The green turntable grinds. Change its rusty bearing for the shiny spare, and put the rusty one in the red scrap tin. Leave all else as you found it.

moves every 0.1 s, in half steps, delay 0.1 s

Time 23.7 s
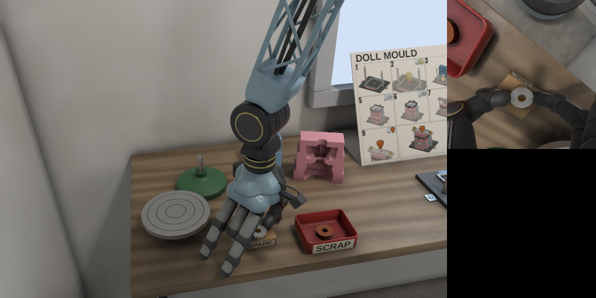C533 R514654411500600500428500431031t500472657i530621660m500526659r470623659e553480374

Rt500513494i500493505m500479490r500492506
R499492496t500513495i500495504r500492506
R499480497i500494504m500479491r500492506
R497458503500506500500i500493504r500492505
R492436512500514500500t500513494i500495503r500492505
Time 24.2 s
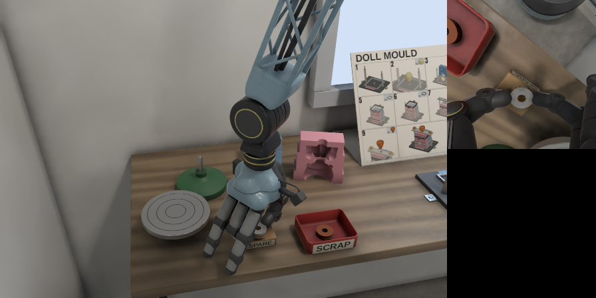C533 R514650411500600500427500432029t500473657i530608670m500525659r470610669e554477372

R481428532500520500500i500495503r500493504
R465432554500522500500i500494503r500493504
R454448573498524499500
R447464581498524499500m500478489r500495502
R446476585500524500500i500496502
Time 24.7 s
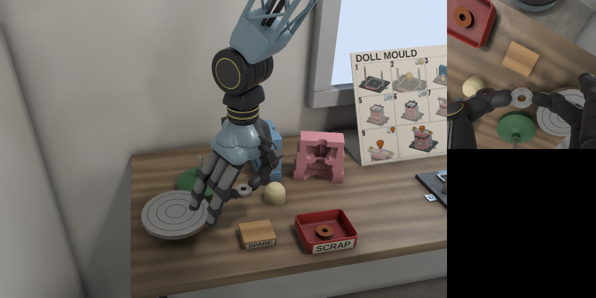C533 R506634424500600500415500447029t500473657i530600674m500525659r470601674e557473369

R443480588502524501500i500496502r500497501
R443484588502524501500r500496502
R445486589502524501500
R446492585502522501500
R447502582502522501500
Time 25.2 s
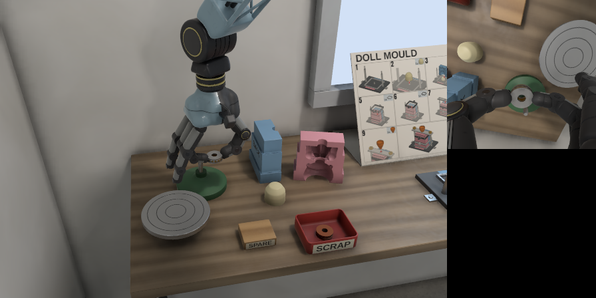C533 R490629449500600499406500467029t500473657i530596676m500525659r470595676e550484377

R457516566502520501500
R474528540502514501500
R490526518502508501500
hold
R501502498
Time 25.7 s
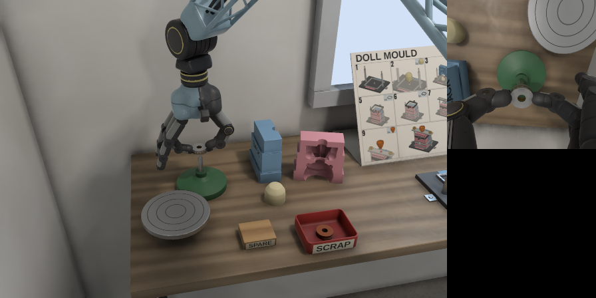C533 R482634462500600499402500481029t500473657i530596676m500525659r470594677e542497384

hold
hold
R501510498
R501518498
R501520498
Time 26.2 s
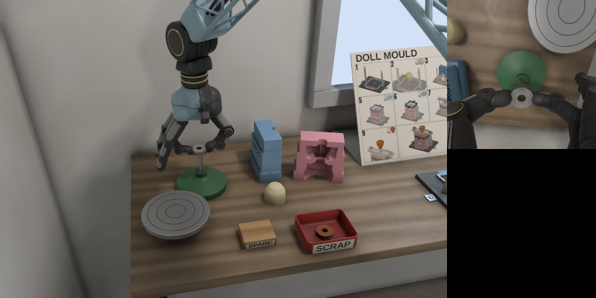C533 R482635462500600499402500480029t500473657i530596676m500525659r470594677e542497385

R501514498502500501500
R501512496
R501512496
hold
hold
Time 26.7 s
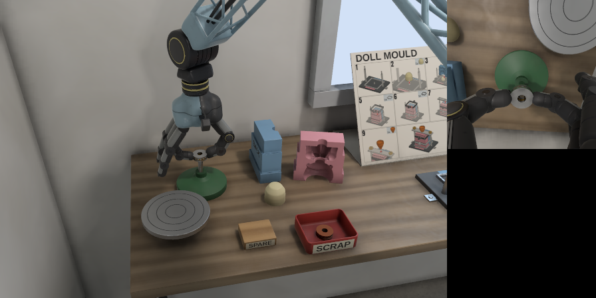C533 R483638462500600500402500480029t500473657i530596676m500525659r470594677e541499386

Rt500510496i500499500m500483493
Rt500503499m500494498
Rt500499500i500501500m500499500
Ri500501500m500500501
Rt500499500m500501500
Rt500499500
Rt500497500m500502499
Rt500496500m500503499
hold
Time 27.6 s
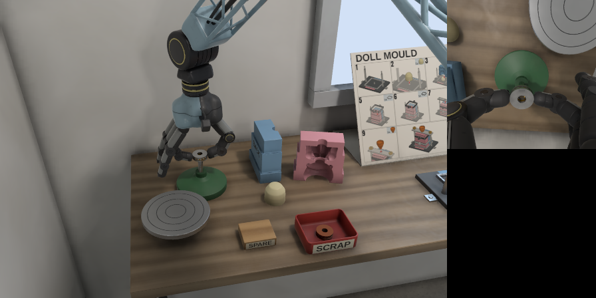C533 R483639462500600500402500480034t500471657i530596676m500528659r470594677e541499386

Rt500498500i500505497m500501500r500506497
Rt500499501i500515491m500501501r500517491
R499490497i500517490r500517491
R499478497i500518488m500501501r500516490
R499474496i500515489r500513491
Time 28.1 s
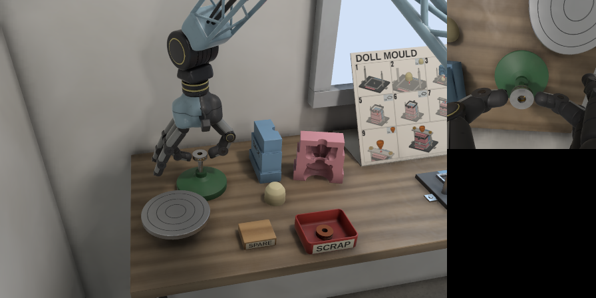C533 R482637462500600500402500480040t500467657i530611668m500531659r470610669e542498385

R501478496m500500501r500510492
R501488498i500507495r500509492
hold
hold
hold
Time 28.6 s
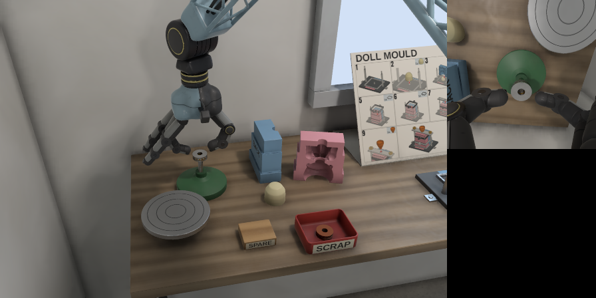C533 R482633462500600500402500480040t500467657i530624658m500531660r470623658e542496384

Rt500504501i500501499m500496500r500501499
Rt500507501m500493500
Rt500510500m500490500
Rt500501499m500498499
Rt500505497i500499501m500491496r500497503
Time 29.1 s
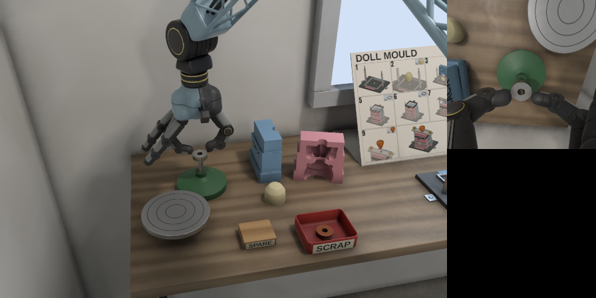C533 R482633462500600500402500480026t500474658i530623659m500523660r470624657e542497384

Rt500499500i500502498m500498500r500501500
Rt500502501i500502498m500496501
Rt500503501r500501499
Rt500501500m500499500
Rt500506497i500499500m500490495r500496504
Rt500501500i500502498m500500501r500501500
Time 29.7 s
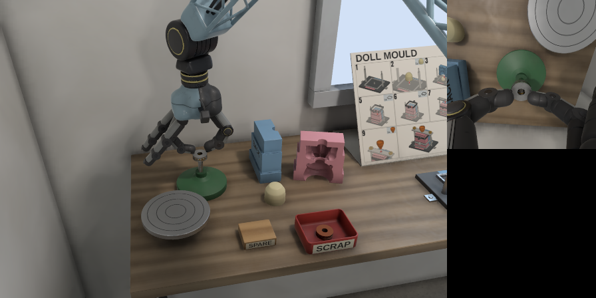C533 R482633462500600500402500480020t500476658i530622659m500519660r470624657e542497384

Rt500502500m500498500r500500501
R501506498t500500501i500503497m500505502r500501499
R499516497i500505496m500503501
R499524497
R499526497
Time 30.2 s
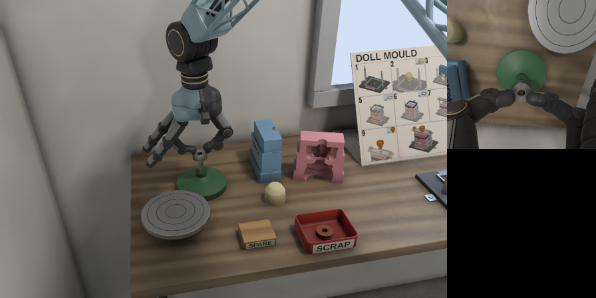C533 R482635462500600500402500480016t500478658i530619662m500518659r470624658e542497385

R501534496i500504496
R501540496
R499544496t500501501i500501499m500498500r500498502
R499544496t500503500i500498502m500494499r500494505
R501546496t500506499i500495504m500491497r500493506
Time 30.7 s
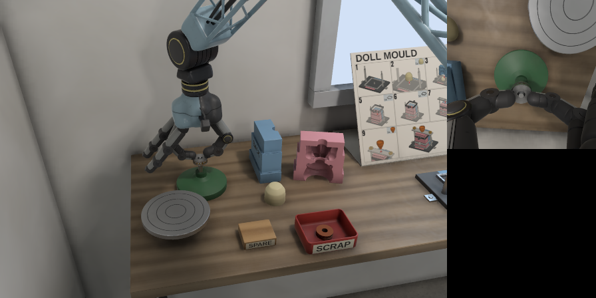C533 R482639462500600500402500480016t500479656i530621660m500518658r470624657e541500386

R502544494t500506499i500492506m500491498r500492506
R500544494t500503500i500491507m500497501r500492506
R502546494t500500502i500492506m500499503r500492506
R502544494i500492505r500492505
R502536494i500496502m500500504r500492505
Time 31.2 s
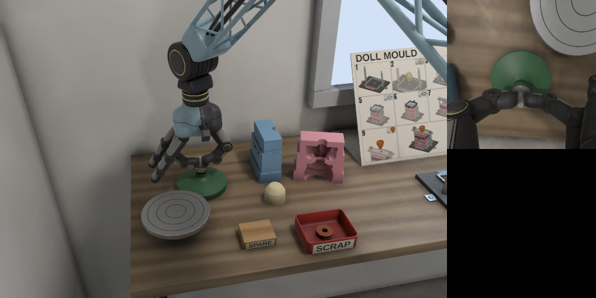C533 R482645462500600501402500480007t500483653i530612668m500513654r470613666e540504388

Ri500499501r500492505
Ri500496502r500492505
Rt500499504i500494503m500501504r500492504
R500528494i500497502r500496502
R500532494t500498504i500497501r500498501
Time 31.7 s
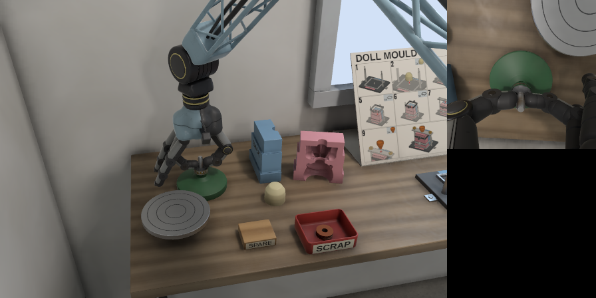C533 R482646462500600501402500480007t500483653i530603673m500514654r470601674e540504388

R500534494r500498500
Ri500499500r500499500
Ri500498501
Ri500496502r500500501
Rr500499501
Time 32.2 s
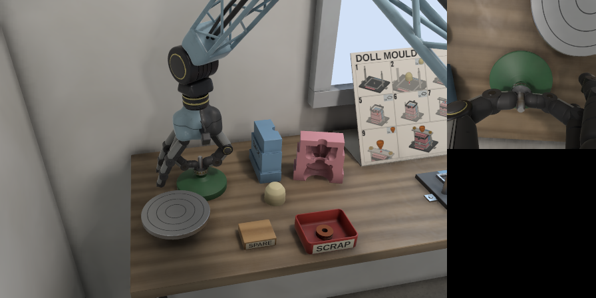C533 R482647462500600501402500480008t500483652i530600674m500514654r470598675e540504388

R502516494t500499502i500499500m500500502r500499500
R502488494t500500501i500503498m500499500
R500452494t500499500m500500499r500501499e501492496
R499414496500500500500i500503499m500500499
R494408479t500499499m500501499
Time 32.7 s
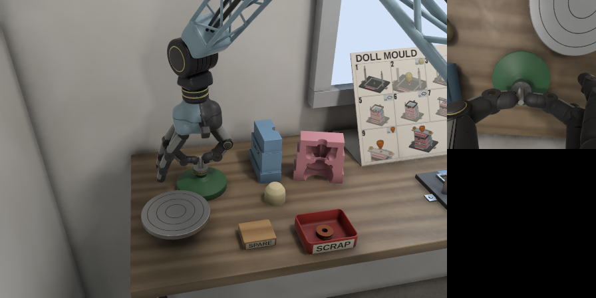C533 R482640462500600500402500480009t500482653i530600674m500514655r470597675e540501386

R487432451t500495501i500509495m500506502r500510495
R476458427t500490503i500515490m500511504r500518489
R469480410t500486505i500516489m500514504r500520488
R470496406t500485505i500514490m500515504r500517488
R470508406t500486508i500510492m500515508r500510492
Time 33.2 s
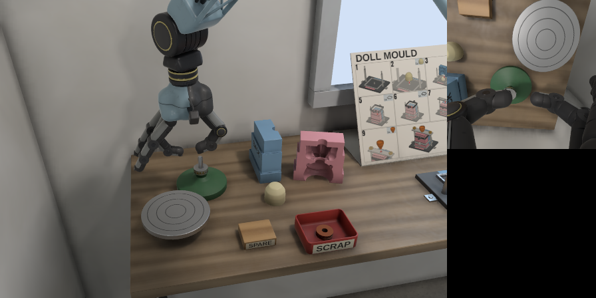C533 R477626445500600500402500480031t500472656i530616664m500526658r470616664e540486375

R471516410t500487512m500513512r500505495
R475526416t500487516i500504497m500513516r500505496
R482534435t500487514m500509512r500505496
R487536462t500488508m500511507
R495528484t500489503m500511503r500504496
